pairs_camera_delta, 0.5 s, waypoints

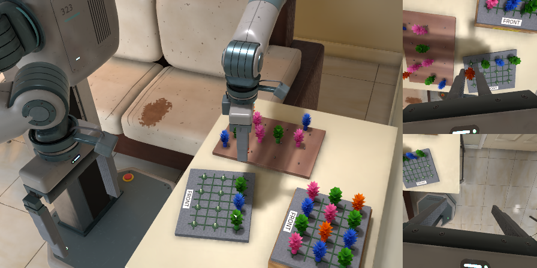R -193 142 759, 7 74 66, -48 61 -63, 128. L 101 41 1083, 7 74 67, -16 67 -73, 26. Base. Camera 867, -7 -75 -66

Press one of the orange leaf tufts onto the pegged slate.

R: position x=+0 y=-1 z=+0 | L: position x=-1 y=+14 z=+7 rotation rx=-0.3 ry=+0.0 rz=+0.1 grip=-26 | base forward=+0 left=+0 turn_left=+0.0
